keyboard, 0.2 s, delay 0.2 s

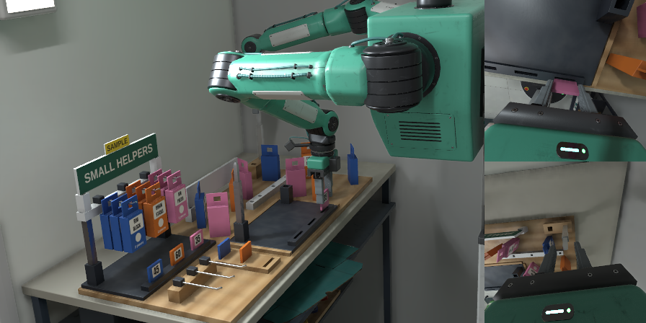R 15 489 2173, -1 100 0, 40 0 92, 36. L 177 646 1725, 0 100 0, 48 0 88, 49. Base. Camera 724, -2 29 96, 100 8 0

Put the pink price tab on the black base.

R> a1 f25 L> d1 f8 x3
